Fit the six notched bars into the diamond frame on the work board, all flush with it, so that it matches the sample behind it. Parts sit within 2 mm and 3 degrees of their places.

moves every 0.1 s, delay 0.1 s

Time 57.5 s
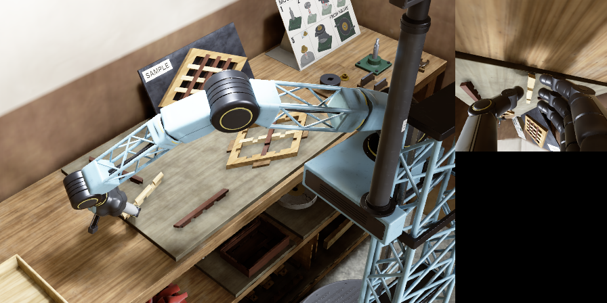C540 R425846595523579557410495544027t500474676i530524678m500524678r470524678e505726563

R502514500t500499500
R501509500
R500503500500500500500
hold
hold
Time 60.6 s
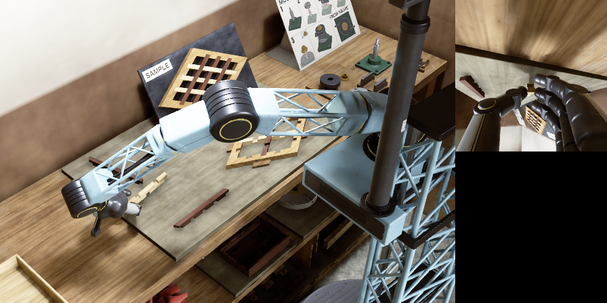C540 R427844597527571565410495543012t500481676i530514677m500516679r470512677e505729559

Rt500507498i500498500m500492498r500498500
Rt500508497i500497499m500491497
R500500500t500513495i500495498m500488495r500495498
R500500500500499500500t500518492i500493497m500485494r500493497
Rm500484493
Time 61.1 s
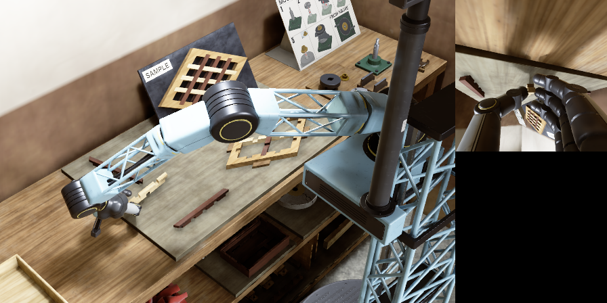C540 R427844597527571565410495543011t500483675i530512676m500516679r470510677e505730559

Ri500495499m500482493r500495499
Rt500514494m500480492r500497499
Rm500479492
Rt500512495r500500501
R504501504503500501500t500506498i500503501m500482493r500503501
R510502512509501504500t500503500i500505502m500484495r500505503
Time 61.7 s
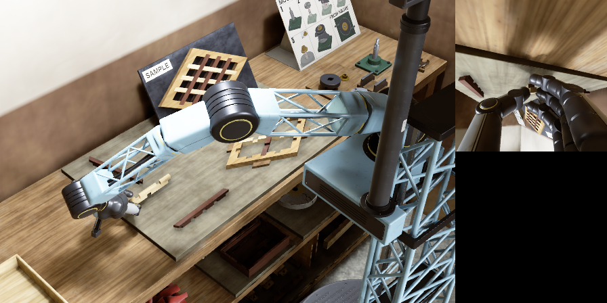C540 R427844597527571565409495542009t500486674i530505674m500519679r470503674e505730559

R514502515512501508500r500504502
R512501513511502512500t500505498i500502501m500484494r500502501
R511499515508502512500t500509496r500499499
R513499522505501509500t500512495i500498499m500484494r500498499
R512499529503500504500t500513495i500497499r500498499
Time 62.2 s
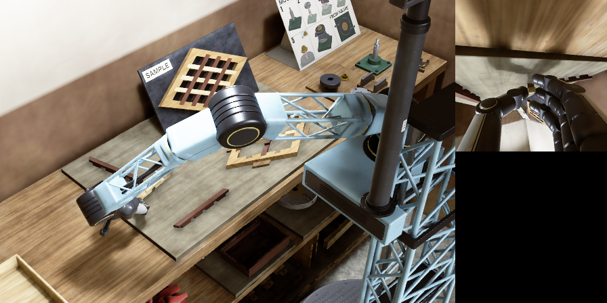C540 R432845603519563575413476543010t500483676i530509676m500517679r470507676e509727551

R508500534t500513495m500483493r500498499
R499498536500500501500t500514494i500498499m500482492r500498499
R491494536497500502500t500514494i500498499m500480492r500497499
R484493534497500502500
R477496531t500514494i500498500m500479492
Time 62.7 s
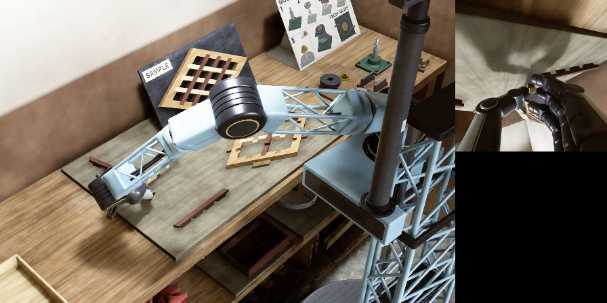C540 R434844620516563576414471543009t500485675i530506675m500518680r470504675e508723555

R473500529t500509497i500501501m500481493r500502501
R472500528t500505499i500504502m500484494r500504502
R473499529t500507498i500503501m500482493r500503501
R474500529t500507498m500483494r500502501
R474500529t500507497i500501500m500484494r500502500
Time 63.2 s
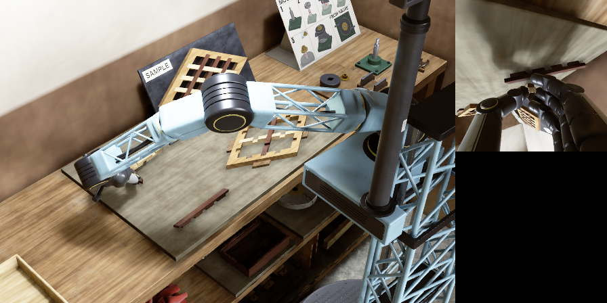C540 R422843634516565575415471543010t500484676i530507676m500518680r470505676e502730568

R475500530t500509496i500499500r500501500
R480497532499500501500t500507497i500501500m500485494
R489492534496499503500t500509496i500499500m500484493r500499500
R496491528496499503500t500508497i500501500
R500493514m500484494
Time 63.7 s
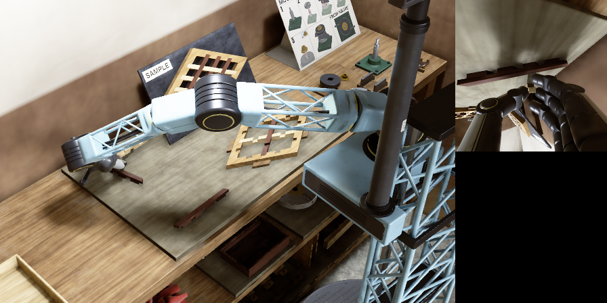C540 R409842651516567573415471544010t500484676i530508676m500517680r470506676e497737581

Rt500510496i500499499m500483493
Rt500506497i500501500m500485494r500501500
R501499501t500506498
Ri500501501
hold
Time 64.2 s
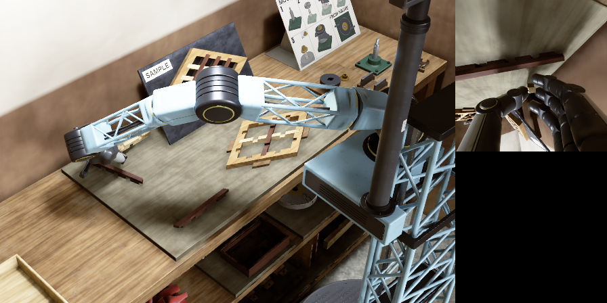C540 R409841655514568572415471544010t500483676i530509676m500517680r470506676e497735583

R501499501
R501499501
hold
hold
hold
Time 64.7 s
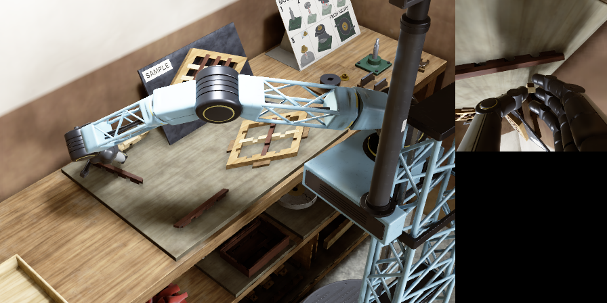C540 R409841655514568572415471544010t500483676i530509677m500517679r470507676e497735583

R500503504504504504500
R499507509509508508500
R498511516511510507500t500509497i500499500m500485494
R499512520510510504500t500511496i500498499m500484494r500499500
R504510525507509500500t500513495i500497499m500483493r500497499
